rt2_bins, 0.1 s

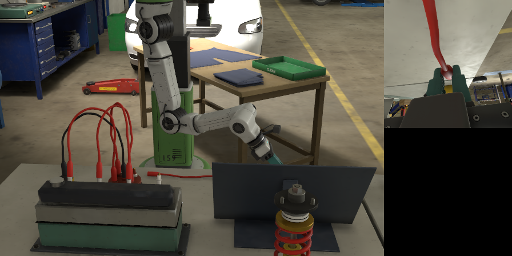R 565 483 816, 3 65 -76, -100 -1 -5, 17. Base. Camera 2138 318 1578, -93 -9 -36, -9 100 -1

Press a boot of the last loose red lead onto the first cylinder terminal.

0 136 121 143 116 121 132 255 128 128 128
